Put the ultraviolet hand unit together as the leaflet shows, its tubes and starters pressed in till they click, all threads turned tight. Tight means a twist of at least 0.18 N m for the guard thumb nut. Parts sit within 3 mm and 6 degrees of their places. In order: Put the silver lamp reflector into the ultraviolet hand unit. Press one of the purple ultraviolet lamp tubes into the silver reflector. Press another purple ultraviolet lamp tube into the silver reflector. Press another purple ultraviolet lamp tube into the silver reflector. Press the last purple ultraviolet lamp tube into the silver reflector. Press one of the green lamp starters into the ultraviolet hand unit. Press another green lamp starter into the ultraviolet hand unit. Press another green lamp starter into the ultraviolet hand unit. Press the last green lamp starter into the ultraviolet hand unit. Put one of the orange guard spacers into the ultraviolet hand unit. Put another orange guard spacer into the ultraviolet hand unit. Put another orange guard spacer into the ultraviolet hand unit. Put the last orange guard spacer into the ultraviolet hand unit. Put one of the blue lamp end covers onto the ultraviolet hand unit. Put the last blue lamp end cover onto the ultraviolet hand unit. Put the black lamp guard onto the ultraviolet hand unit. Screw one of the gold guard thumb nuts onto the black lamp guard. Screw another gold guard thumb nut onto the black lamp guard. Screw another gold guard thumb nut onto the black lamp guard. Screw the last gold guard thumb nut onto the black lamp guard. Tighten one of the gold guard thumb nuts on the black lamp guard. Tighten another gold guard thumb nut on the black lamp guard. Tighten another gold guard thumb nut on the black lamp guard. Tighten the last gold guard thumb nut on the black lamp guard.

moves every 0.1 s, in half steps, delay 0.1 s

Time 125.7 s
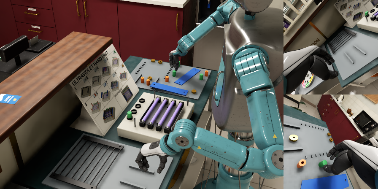C534 R546749689500600500471500596028t515525624i524569625m507568625e613662684 L505715457500600500594500465030t515476624i523431625m507430625e594686432

R499530498
R498536500
R498532500t500502500i500497500m500497500
R500520500t500504500i500495500m500495500
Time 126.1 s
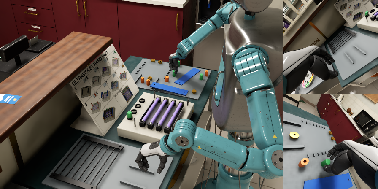C534 R545754689500600501472499596028t515525624i524569625m507568625e612666683 L505715457500600500594500465030t515476624i523431625m507430625e594686432

Rt500504500i500495500
Rt500504500i499494500m500495500
Rt500504500m500496500
hold
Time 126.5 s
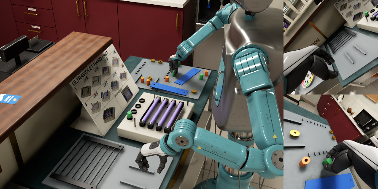C534 R545756689500600500472499596017t515530624i524562626m507562625e611668682 L505715457500600500594500465030t515476624i523431625m507430625e594686432

hold
Rt501508498i500496499m499496498
Rt501514496i499493498m499493497
Rt501514495i499493497
R500496500t501515495i499492497m500491496
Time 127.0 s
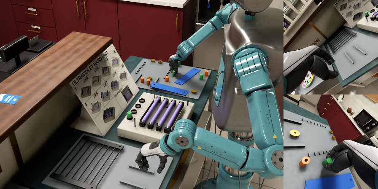C534 R545756689500600500472499596014t515532624i524560625m506561625e611668682 L505715457500600500594500465030t515476624i523431625m507430625e594686432

R500482500t500509497i499494498m500494497
R500460500m500494498
R500430500i499495499
R499406498t500511497
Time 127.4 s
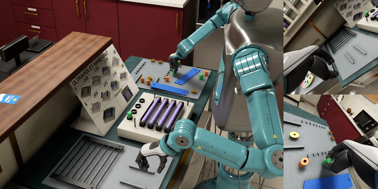C534 R545752689500600501472499596013t515531624i524559625m507560625e612665683 L505715457500600500594500465030t515476624i523431625m507430625e594686432

R493388488500498500500
R482386471500494500500t501513496i499494498m499493497
R465414438499486498500t501515496i499493498m499492497
R449450410499478498500e466536496
